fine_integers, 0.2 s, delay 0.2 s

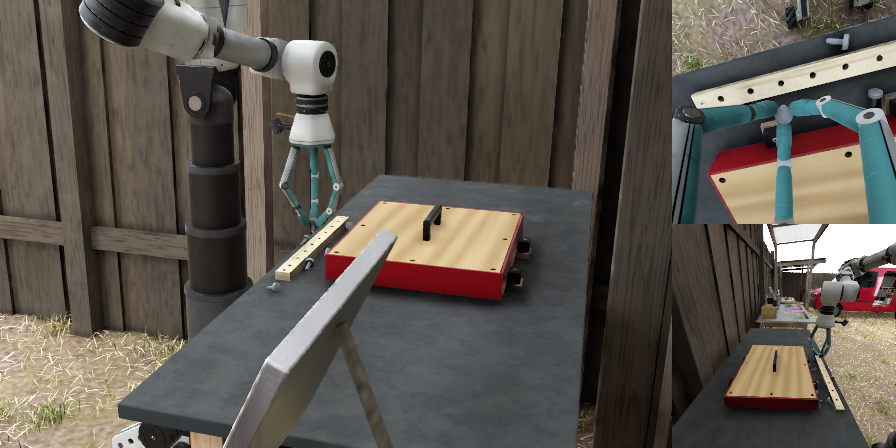R 348 -252 81, 1 0 -100, 67 74 0, 13, tips 0 -13 199, 11 6 199, -11 6 199. Base. Camera 890 -1595 521, -33 90 -30, 94 35 0
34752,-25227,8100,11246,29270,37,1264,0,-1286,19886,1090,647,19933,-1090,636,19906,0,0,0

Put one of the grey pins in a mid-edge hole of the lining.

39900,-24559,13735,11240,29297,2,0,0,-316,19581,-111,-64,19435,123,-142,19408,-2,-7,0
